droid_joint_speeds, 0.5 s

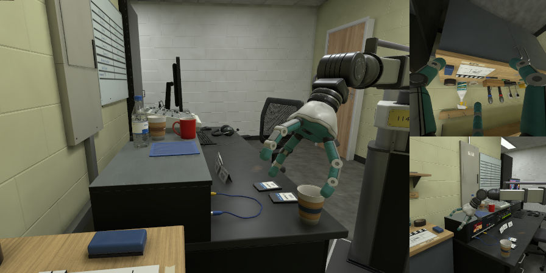R joints 17 74 117 0 -51 -54, 803 -225 100, 60 -18 -78, 67 65 37, 127, tips 0 -72 147, 62 36 147, -62 36 147. Torso joints 751. Camera 1225 -90 270, -76 -61 -23, -63 78 -1

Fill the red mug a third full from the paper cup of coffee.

[0.36, -0.051, -0.054, 0.02, 0.43, 0.96, 0.09, 0.000, 0.000, 0.000, 0.000, 0.000, 0.000, 0.000, 0.000, 0.000, 0.000]
